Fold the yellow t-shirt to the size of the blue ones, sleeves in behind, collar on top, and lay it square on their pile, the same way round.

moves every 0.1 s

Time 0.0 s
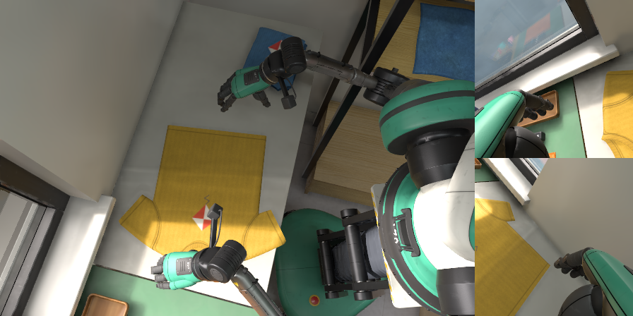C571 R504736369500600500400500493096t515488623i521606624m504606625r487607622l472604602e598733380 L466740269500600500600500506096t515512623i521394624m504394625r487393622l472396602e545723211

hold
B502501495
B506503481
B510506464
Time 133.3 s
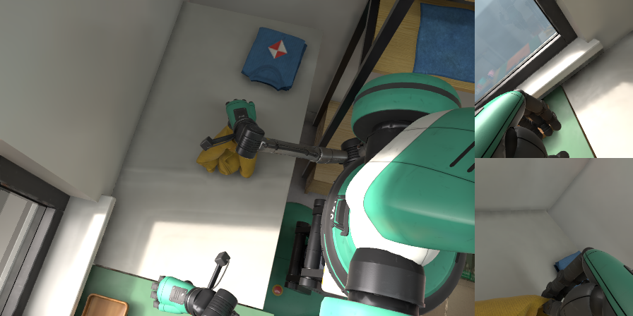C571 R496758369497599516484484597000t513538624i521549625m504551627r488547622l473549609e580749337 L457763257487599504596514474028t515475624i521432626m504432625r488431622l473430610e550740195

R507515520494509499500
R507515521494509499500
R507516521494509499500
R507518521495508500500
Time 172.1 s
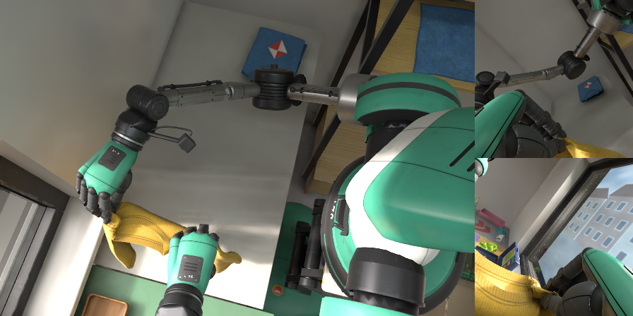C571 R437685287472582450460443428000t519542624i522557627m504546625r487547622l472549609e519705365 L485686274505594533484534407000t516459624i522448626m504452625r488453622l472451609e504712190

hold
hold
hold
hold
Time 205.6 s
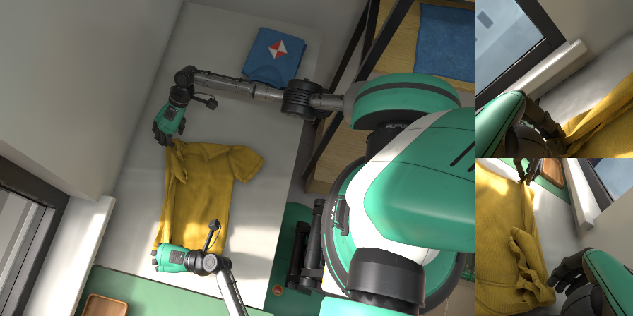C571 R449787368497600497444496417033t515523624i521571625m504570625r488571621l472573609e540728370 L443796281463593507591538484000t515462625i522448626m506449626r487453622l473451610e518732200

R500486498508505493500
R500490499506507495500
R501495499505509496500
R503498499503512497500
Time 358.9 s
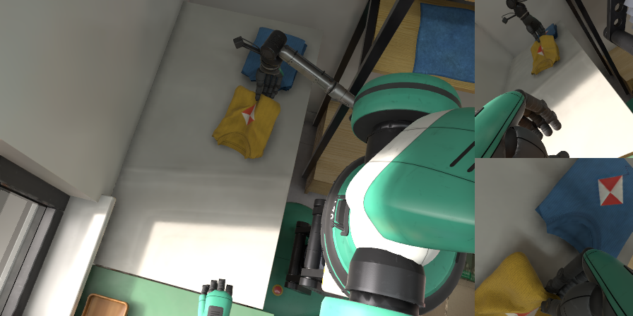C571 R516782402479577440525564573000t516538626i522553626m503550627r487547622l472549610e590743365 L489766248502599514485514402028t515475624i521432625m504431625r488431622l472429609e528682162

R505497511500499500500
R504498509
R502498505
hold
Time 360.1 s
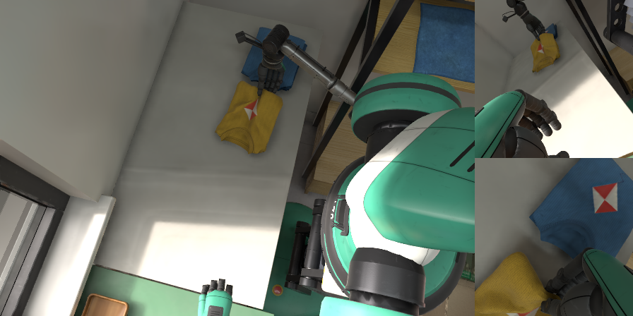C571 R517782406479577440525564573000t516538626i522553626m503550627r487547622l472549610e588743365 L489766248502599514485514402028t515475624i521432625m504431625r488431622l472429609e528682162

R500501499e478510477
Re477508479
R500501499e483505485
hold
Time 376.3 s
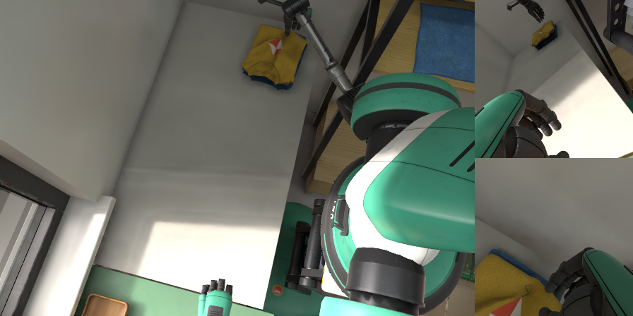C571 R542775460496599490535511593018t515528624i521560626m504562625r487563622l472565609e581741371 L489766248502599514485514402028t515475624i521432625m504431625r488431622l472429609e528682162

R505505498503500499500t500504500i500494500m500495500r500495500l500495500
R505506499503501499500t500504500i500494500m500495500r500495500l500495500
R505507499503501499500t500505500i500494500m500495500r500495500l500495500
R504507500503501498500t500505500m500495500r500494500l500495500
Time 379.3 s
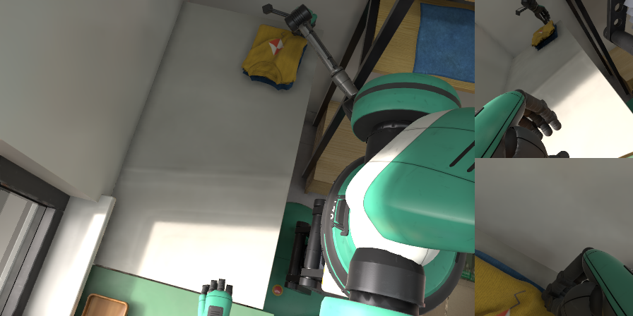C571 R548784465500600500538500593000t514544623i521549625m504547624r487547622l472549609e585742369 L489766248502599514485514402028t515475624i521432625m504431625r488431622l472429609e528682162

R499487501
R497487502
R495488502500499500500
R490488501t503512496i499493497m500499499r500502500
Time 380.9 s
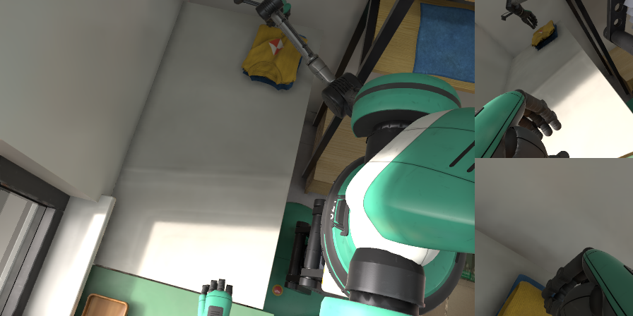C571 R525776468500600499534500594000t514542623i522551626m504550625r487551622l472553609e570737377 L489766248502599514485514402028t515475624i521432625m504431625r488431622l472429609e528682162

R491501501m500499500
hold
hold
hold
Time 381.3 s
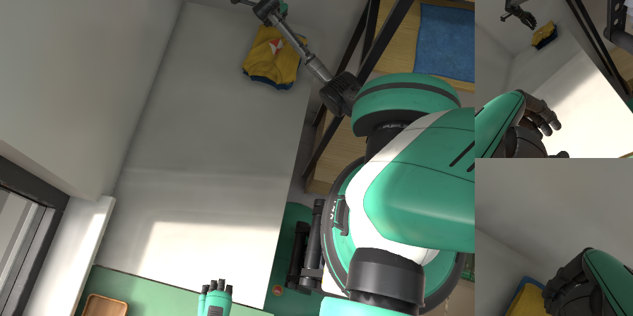C571 R524776468500600500534500594000t514542623i522551626m504549625r487551622l472553609e569736378 L489766248502599514485514402028t515475624i521432625m504431625r488431622l472429609e528682162

R500504500t500502500
R500508501
R500509502
R500508502
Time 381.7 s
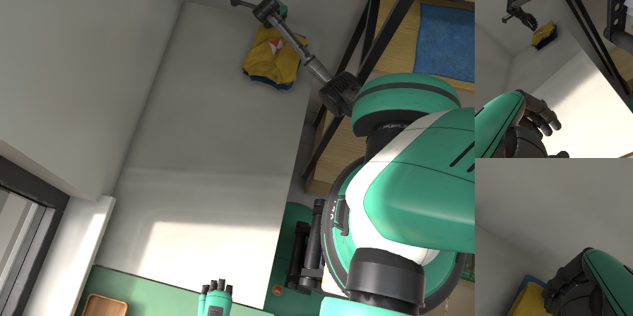C571 R524780468500600500534500594000t514542623i522551626m504549625r487551622l472553609e568736378 L489766248502599514485514402028t515475624i521432625m504431625r488431622l472429609e528682162

R501507502
R501507502
R501507502
R501506502t501506498i499493498m500497499r500496500l500496500
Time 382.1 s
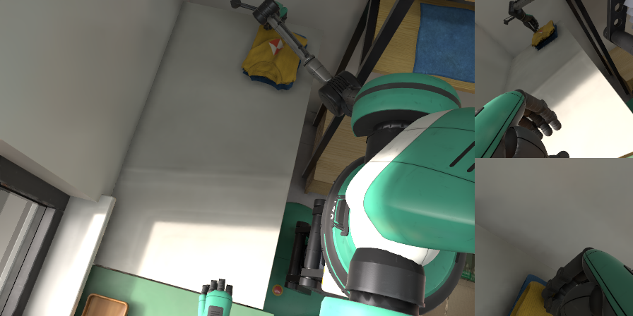C571 R524783469500600500534500594000t514543623i522551626m504549625r487550622l472553609e568736378 L489766248502599514485514402028t515475624i521432625m504431625r488431622l472429609e528682162

R502506503t502514495i498489496m500495498
R502506504t503521491i497485494m501493497
R501505504
R501505503
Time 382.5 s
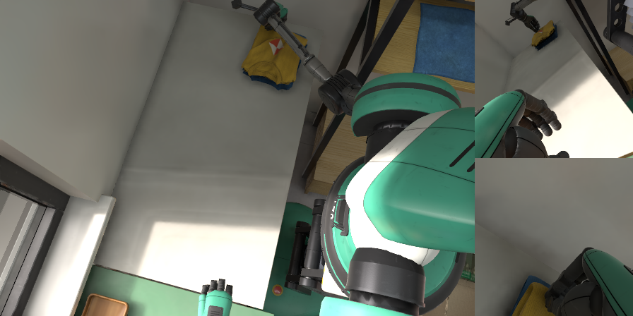C571 R525785471500600500534500594000t513544623i517551626m504548625r487547622l472549609e568735379 L489766248502599514485514402028t515475624i521432625m504431625r488431622l472429609e528682162

R501504503
R501504503
R501504504
R502504504
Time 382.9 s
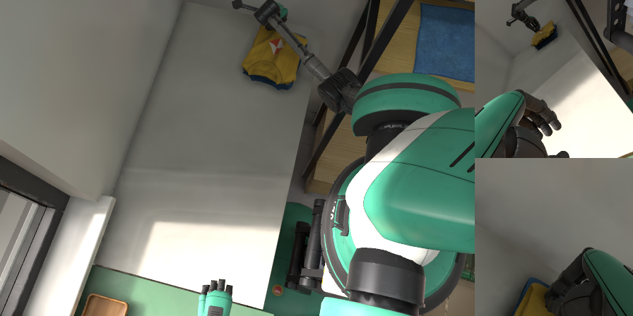C571 R525787472500600500534500594000t513544623i517551626m505548625r487546622l472549609e567734380 L489766248502599514485514402028t515475624i521432625m504431625r488431622l472429609e528682162

hold
hold
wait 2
R500497501
R500492501
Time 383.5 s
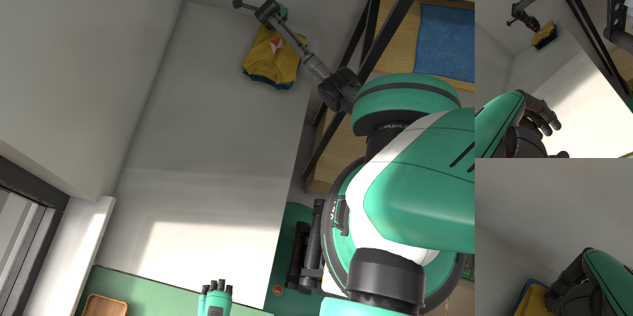C571 R525786473500600500534500594000t513544623i517551626m505548625r487546622l472549609e567734380 L489766248502599514485514402028t515475624i521432625m504431625r488431622l472429609e528682162

R500489502
R501488501e505499503
R501487500e505499503
R502487499499500501500
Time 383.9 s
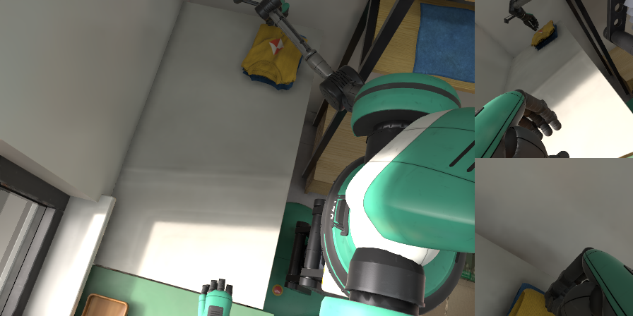C571 R526781473500600500534500594000t513544623i517551626m505548625r487546622l472549609e569734381 L489766248502599514485514402028t515475624i521432625m504431625r488431622l472429609e528682162

R505488498498500501500
R508488496497500501500
R511488493497500501500t504517493i503488495m500497497r500504500l500504500
R512488491497500501500
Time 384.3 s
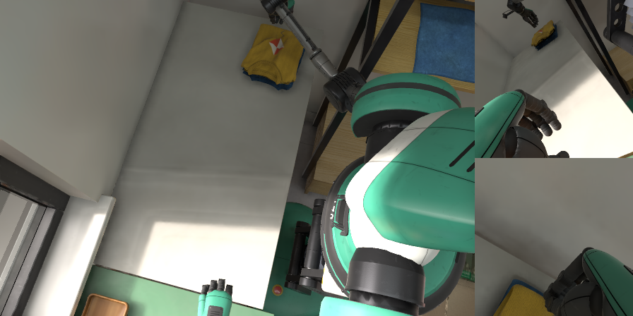C571 R530776471498600496534505594000t513544623i520550625m504549625r487548622l472551609e571735380 L489766248502599514485514402028t515475624i521432625m504431625r488431622l472429609e528682162

R512489489496500501500t503515494i501490496m500497498l500503500
R512490488496500501500t502505498i500497499m500499500
R510492488496500501500t501499500i500501500m499501501r500501500
R507493488496499501500
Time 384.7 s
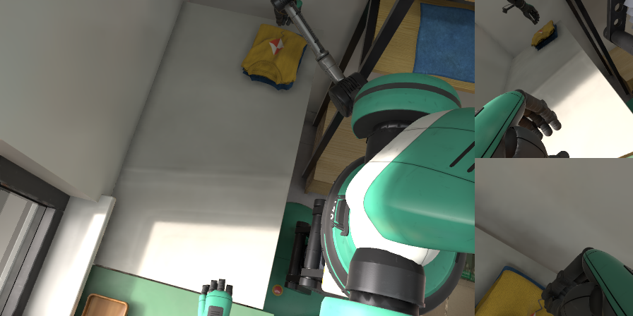C571 R534772465496599490534510593000t514542623i522549625m504550625r487551622l472553609e575737378 L489766248502599514485514402028t515475624i521432625m504431625r488431622l472429609e528682162

R505494487496500501500
R504495486496500501500
R504495486496500501500t501502499
R504496486496500501500m501500499
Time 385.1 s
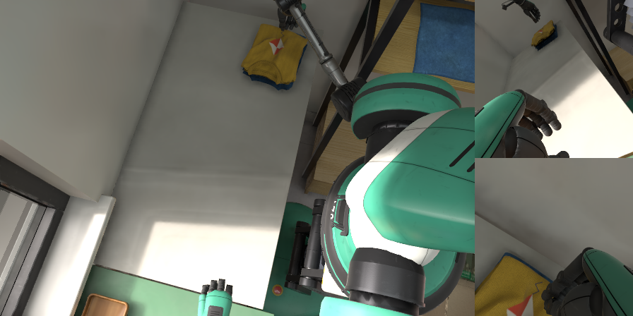C571 R536770459495599485534516593000t513541623i522549625m503550626r487551622l472553609e577739375 L489766248502599514485514402028t515475624i521432625m504431625r488431622l472429609e528682162

R504497486496500501500
R503497486496500501500m501499499
R503497487497500501500i501502500m500499500
R502498487497500501500
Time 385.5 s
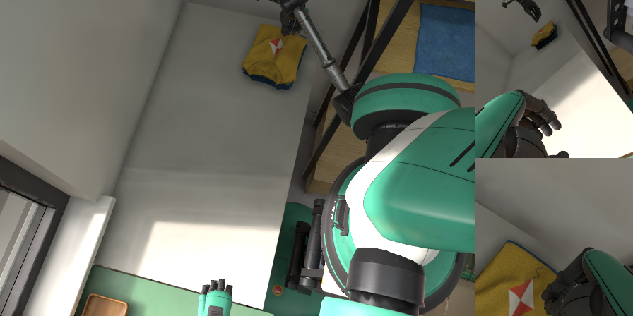C571 R537769452493598480534521592000t513541623i522549625m504550625r487551622l472553609e578741372 L489766248502599514485514402028t515475624i521432625m504431625r488431622l472429609e528682162

R502499488497500501500
R501499490
R500500494
R500500498499500500500
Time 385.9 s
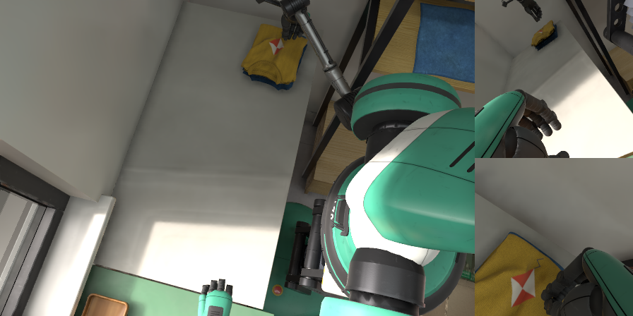C571 R538768449492597478533524591000t513541623i522549625m504550625r487551622l472553609e579742370 L489766248502599514485514402028t515475624i521432625m504431625r488431622l472429609e528682162

hold
hold
R497500496501499500500t500501500r500501500 Lt500503500i500497500m500497500r500497500l500497500
R493500492502498500500t500488502i502514503m500513503r499513503l497512502 Lt500509500i500491500m500492500r500492500l500492500
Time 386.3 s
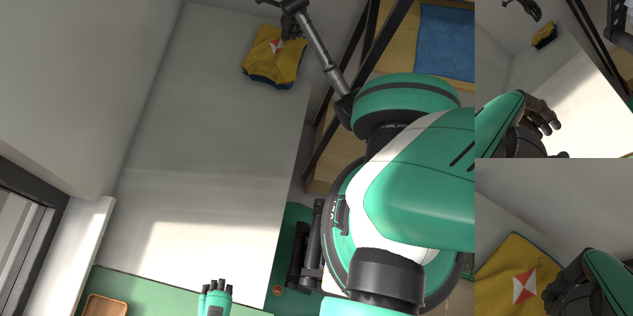C571 R537768448492597478533523592000t513540623i522549625m504550625r487552622l472554609e579742369 L489766248502599514485514402032t515476624i521430625m504429625r488429622l472427609e528682162

R491500489502498499500t500463503i502538504m499538504r499534504l496534501 Lt500514500i500486500m500487500r500487500l501490500
R490500487502498499500t501450500i501552500m500549501r499545501l500540497 Lt500517500i500484500m500484500r500485500l500484499
R490499487502498499500t501459496i500539497r501534498l503534491 Lt500517500i500483500m500483500r500483500l500484498
R489499486502498499500t501479495i498523494m501520496l501518492 Lt500517500i500484500m500483500r500484500l500485496
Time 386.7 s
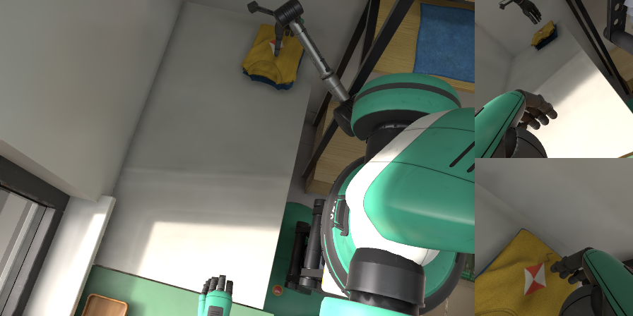C571 R532768442494598481530520593094t514490624i523598627m504600628r487598624l471597606e579743366 L489766248502599514485514402073t515497625i521409626m504409626r488409622l472407608e528682162

R488500485502498499500t501493498m501509497r501511497l501510495 Lt500517499i500484499m500483500r500484500l500487494
R488500485503498500500 Lt500513499i500489499m500487500l500490495
R488500484503498499500i499505498 Li500494499r500492499
R487500483503498499500t500501500e502502493
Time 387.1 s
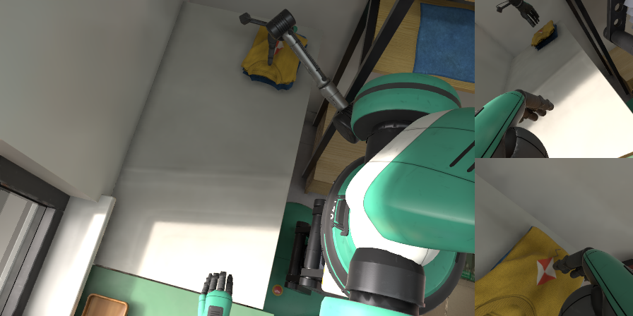C571 R527768436496599486527515595096t515487623i521602625m504606625r487606622l472604603e579745362 L489766248502599514485514402096t515512623i521394624m504394626r487394622l472396602e528682162

R485500482503497499500i499504499
R485499482503497499500t500501500i500504499
R485500482502497499500
R485500482503497499500
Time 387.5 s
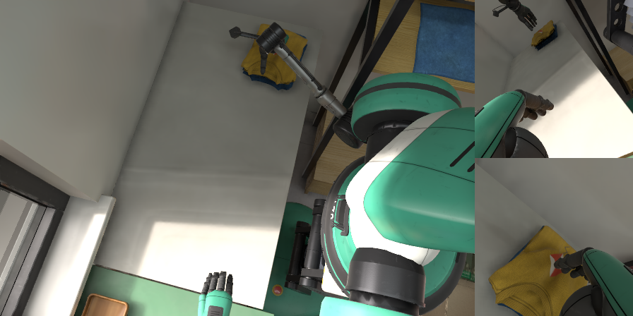C571 R520768428498599490523510597096t515488623i521605624m504606625r487607622l472604602e579746359 L489766248502599514485514402096t515512623i521394624m504394626r487393621l472395602e528682162

R485499481503497499500
R485499480503496500500e505501498
R485499481503496500500e506500501
R485500482503496500500e505499502
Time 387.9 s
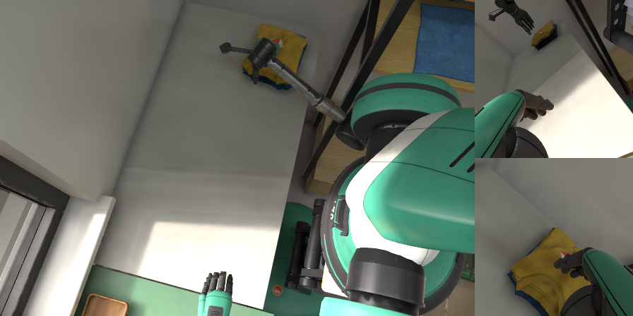C571 R514767420499600495518505598096t515488623i521605624m504606625r487607622l472604602e580746357 L489766248502599514485514402096t515512623i521394624m504394626r487393621l472395602e528682162

R484500481503495500500e503500500
R485500481503495500500e500501498
R485499481503496500500
R485499481504496500500
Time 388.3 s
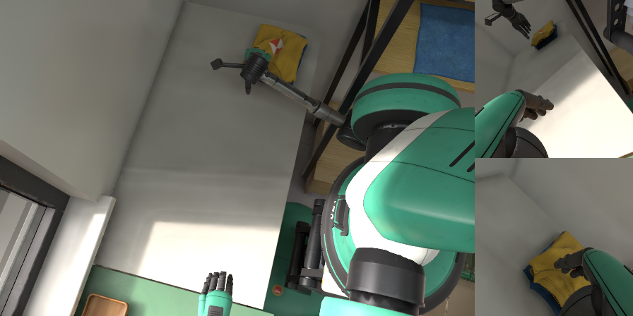C571 R507767412499600501511499599096t515488623i521605624m504606625r487607622l472604602e580747356 L489766248502599514485514402096t515512623i521394624m504394626r487393621l472395602e528682162

R485499482503496499500
R485500482503496499500
R486500483503496500500
R486499483503496500500
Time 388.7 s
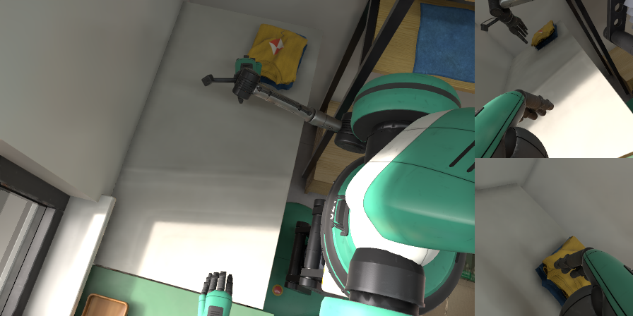C571 R501767404500600506505494600096t515488623i521605624m504606625r487607622l472604602e578747354 L489766248502599514485514402096t515512623i521394624m504394626r487393621l472395602e528682162

R487499484503496500500
R487499485503496500500e497499500
R488499485502496500500e497498505
R489499486502497500500e497498504
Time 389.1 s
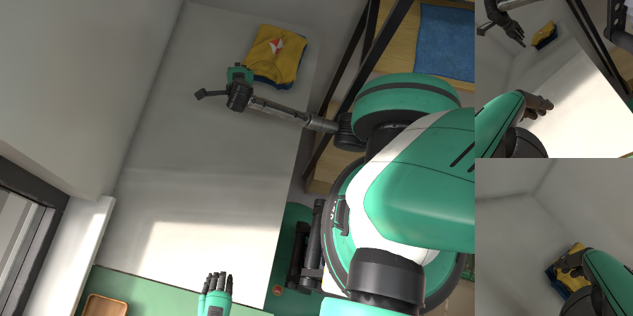C571 R495767397500599510499490599096t515488623i521605625m504606625r487607622l472604602e577747354 L489766248502599514485514402096t515512623i521394624m504394626r487393621l472395602e528682162

R490500487502497500500e496500501
R490499488502497500500
R491500489502497500500
R492499491502498500500e496498504
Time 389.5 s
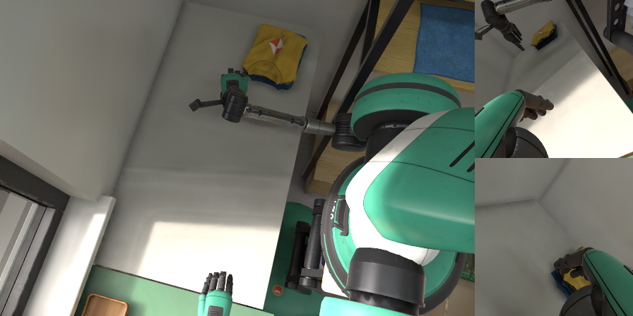C571 R491766392499599514495486599096t515488623i521605625m504606625r487607622l472604602e575747354 L489766248502599514485514402096t515512623i521394624m504394626r487393621l472395602e528682162

R495499494e498498506
R499500498
hold
hold
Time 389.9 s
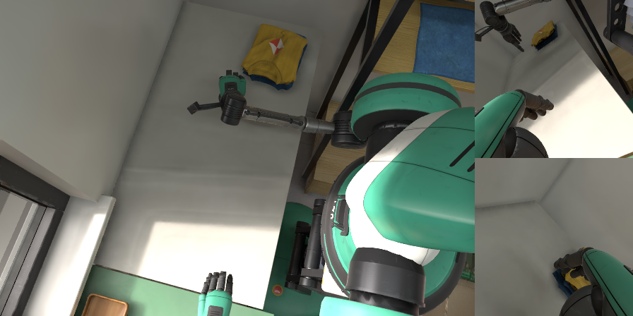C571 R490766391499599514495486599096t515488623i521605625m504606625r487607622l472604602e574746356 L489766248502599514485514402096t515512623i521394624m504394626r487393621l472395602e528682162

hold
hold
hold
hold
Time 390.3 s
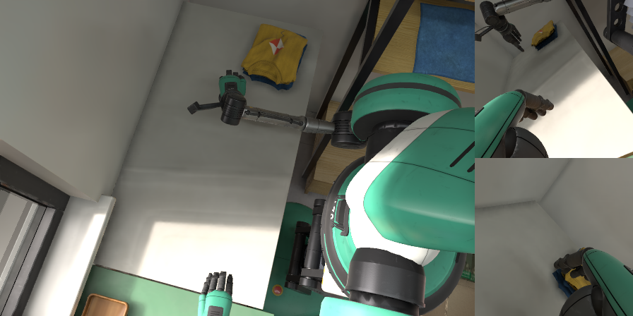C571 R490766391499599514495486599096t515488623i521605625m504606625r487607622l472604602e574746356 L489766248502599514485514402096t515512623i521394624m504394626r487393621l472395602e528682162

hold
hold
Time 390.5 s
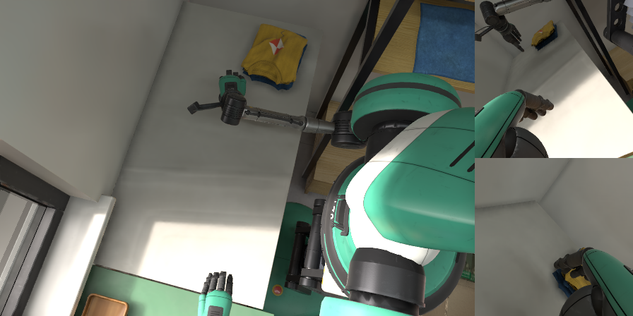C571 R490766391499599514495486599096t515488623i521605625m504606625r487607622l472604602e574746356 L489766248502599514485514402096t515512623i521394624m504394626r487393621l472395602e528682162

hold
hold
hold
hold
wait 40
done
